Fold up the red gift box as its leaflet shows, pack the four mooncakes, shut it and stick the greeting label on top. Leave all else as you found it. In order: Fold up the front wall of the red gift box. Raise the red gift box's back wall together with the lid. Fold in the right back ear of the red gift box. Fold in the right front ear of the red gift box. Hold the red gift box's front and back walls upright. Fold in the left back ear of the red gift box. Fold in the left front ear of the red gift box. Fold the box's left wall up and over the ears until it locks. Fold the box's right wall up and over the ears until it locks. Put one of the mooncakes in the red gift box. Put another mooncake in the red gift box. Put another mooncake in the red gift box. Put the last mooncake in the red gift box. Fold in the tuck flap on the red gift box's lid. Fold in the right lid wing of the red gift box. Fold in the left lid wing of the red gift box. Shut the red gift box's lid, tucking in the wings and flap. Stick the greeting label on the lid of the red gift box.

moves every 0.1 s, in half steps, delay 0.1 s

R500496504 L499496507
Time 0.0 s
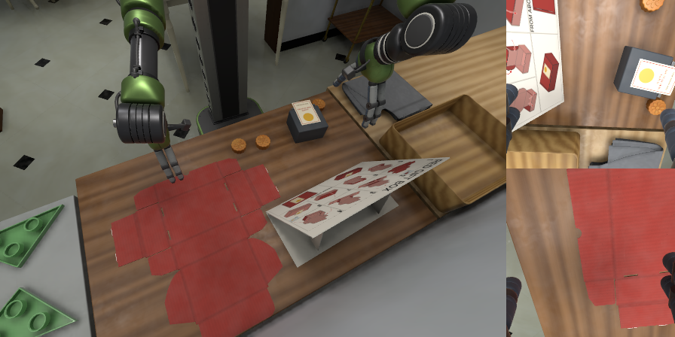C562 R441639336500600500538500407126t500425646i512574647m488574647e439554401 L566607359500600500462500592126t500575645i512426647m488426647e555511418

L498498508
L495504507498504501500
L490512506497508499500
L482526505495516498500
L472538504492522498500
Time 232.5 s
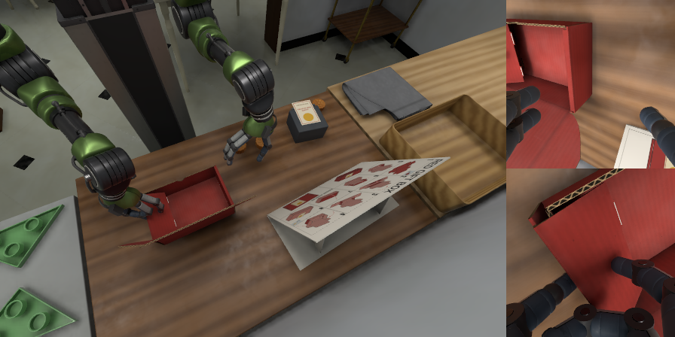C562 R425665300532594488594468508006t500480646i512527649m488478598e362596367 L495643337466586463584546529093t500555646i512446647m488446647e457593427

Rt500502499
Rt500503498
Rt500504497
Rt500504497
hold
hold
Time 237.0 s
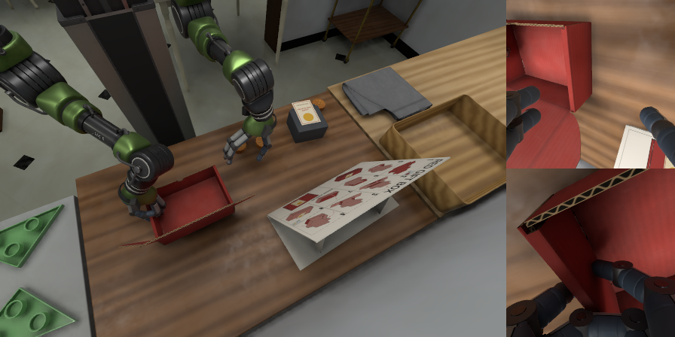C562 R425670300503596473599500512000t500489646i512509646m488476593e370596361 L495643337466586462584546529093t500555646i512446647m488446647e457593427

R493498504m500504510
R493496504502500499500m500505513
Rt500506498m500506513
Rt500508499m500508514
Rt500509499i500486494m500508511
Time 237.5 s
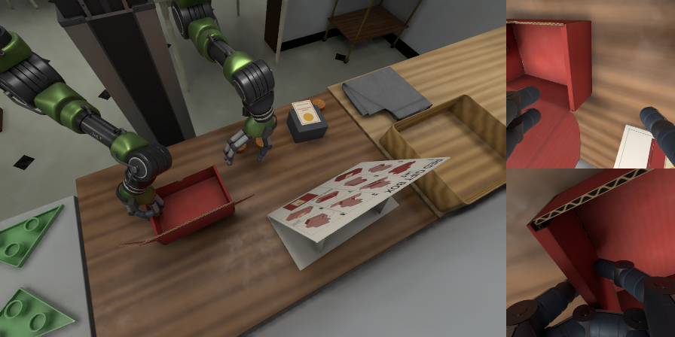C562 R424669300504596474599499512000t500491646i512511647m488477599e369596361 L495643337466586463584546529093t500555646i512446647m488446647e457594427

R498502501501500502500
hold
hold
Rt500491500i500506500m500498494
Rt500484501i500514501m500497491
Rt500476504i500521504m500496489
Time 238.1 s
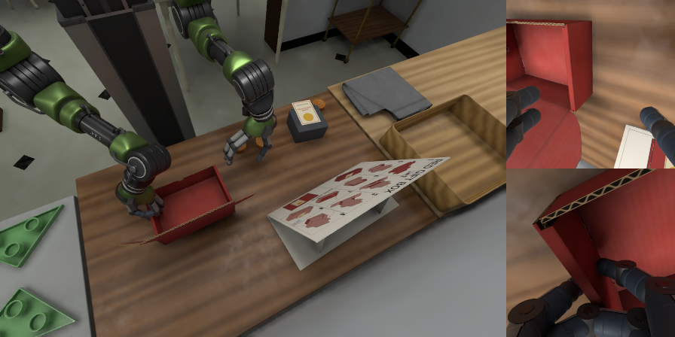C562 R424669300504597474599499512000t500492647i512514648m488479599e369596361 L495643337466586463584546529093t500555646i512446647m488446647e457594427

Rt500474503i500521503m500498495
Rt500478500i500517500m500501503
Rt500483498i500512498m500502506
Rt500484496i500511497
Rt500487496i500512497m500501503
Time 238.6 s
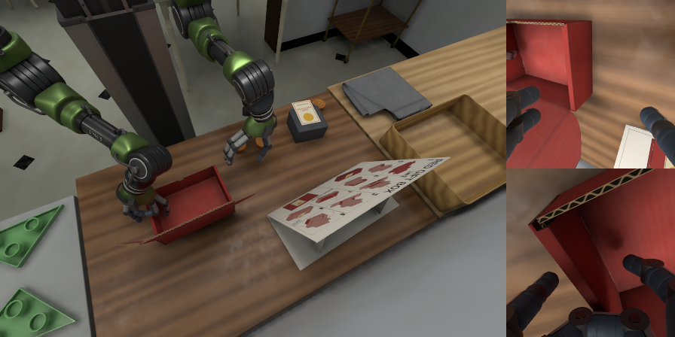C562 R424669300503597474599500512034t500458650i512540650m488477594e369596361 L495643337466586463584546529093t500555646i512446647m488446647e457594427

Ri500511497m500501502
Rm500502504
Rm500502505
Rm500502505
Rm500502505
